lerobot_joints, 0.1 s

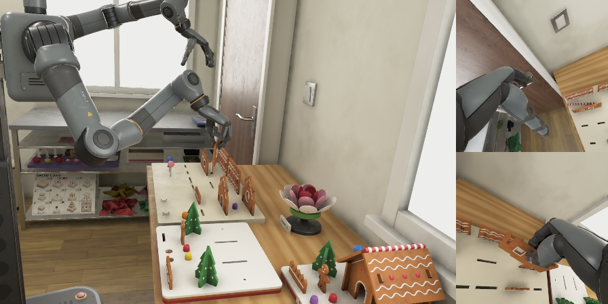R joints 12 32 -18 117 3 -96 59, 554 -288 191, 2 0 -100, 84 -54 2, 1, tips 16 37 123, 24 55 125, 6 55 124, -13 41 58. L joints 98 54 -70 88 -104 80 -124, 606 36 428, 0 0 -100, -100 0 0, 96, tips 17 13 122, 29 -106 123, 6 -107 125, -18 -107 121. Torso joints 770. Base. Camera 28 -1312 513, 46 84 -29, 88 -46 8
{"right_j1.pos": 12.3, "right_j2.pos": 31.8, "right_j3.pos": -17.9, "right_j4.pos": 117.0, "right_j5.pos": 3.0, "right_j6.pos": -95.8, "right_j7.pos": 58.5, "right_grip.pos": 1, "right_thumb_x.pos": 16.5, "right_thumb_y.pos": 37.2, "right_thumb_z.pos": 123.2, "right_index_x.pos": 24.2, "right_index_y.pos": 54.9, "right_index_z.pos": 124.8, "right_middle_x.pos": 5.6, "right_middle_y.pos": 55.2, "right_middle_z.pos": 124.1, "right_ring_x.pos": -13.4, "right_ring_y.pos": 41.2, "right_ring_z.pos": 57.7, "left_j1.pos": 98.0, "left_j2.pos": 54.4, "left_j3.pos": -70.3, "left_j4.pos": 88.0, "left_j5.pos": -104.1, "left_j6.pos": 79.6, "left_j7.pos": -123.7, "left_grip.pos": 100, "left_thumb_x.pos": 16.9, "left_thumb_y.pos": 12.6, "left_thumb_z.pos": 122.0, "left_index_x.pos": 29.1, "left_index_y.pos": -106.0, "left_index_z.pos": 123.5, "left_middle_x.pos": 5.6, "left_middle_y.pos": -106.9, "left_middle_z.pos": 124.6, "left_ring_x.pos": -18.0, "left_ring_y.pos": -107.0, "left_ring_z.pos": 121.0, "t1.pos": 769.6, "forward.pos": 0.0, "left.pos": 0.0, "turn_left.pos": 0.0}

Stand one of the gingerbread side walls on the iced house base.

{"right_j1.pos": 10.1, "right_j2.pos": 32.8, "right_j3.pos": -12.2, "right_j4.pos": 118.4, "right_j5.pos": 2.3, "right_j6.pos": -99.8, "right_j7.pos": 60.4, "right_grip.pos": 0, "right_thumb_x.pos": 17.7, "right_thumb_y.pos": 49.1, "right_thumb_z.pos": 119.4, "right_index_x.pos": 23.7, "right_index_y.pos": 48.7, "right_index_z.pos": 121.9, "right_middle_x.pos": 5.6, "right_middle_y.pos": 50.1, "right_middle_z.pos": 121.7, "right_ring_x.pos": -13.2, "right_ring_y.pos": 41.2, "right_ring_z.pos": 57.6, "left_j1.pos": 98.1, "left_j2.pos": 54.4, "left_j3.pos": -70.3, "left_j4.pos": 88.0, "left_j5.pos": -104.1, "left_j6.pos": 79.6, "left_j7.pos": -123.7, "left_grip.pos": 100, "left_thumb_x.pos": 16.8, "left_thumb_y.pos": 12.6, "left_thumb_z.pos": 122.0, "left_index_x.pos": 29.1, "left_index_y.pos": -106.0, "left_index_z.pos": 123.5, "left_middle_x.pos": 5.6, "left_middle_y.pos": -106.9, "left_middle_z.pos": 124.6, "left_ring_x.pos": -18.0, "left_ring_y.pos": -107.0, "left_ring_z.pos": 121.0, "t1.pos": 769.6, "forward.pos": 0.0, "left.pos": 0.0, "turn_left.pos": 0.0}
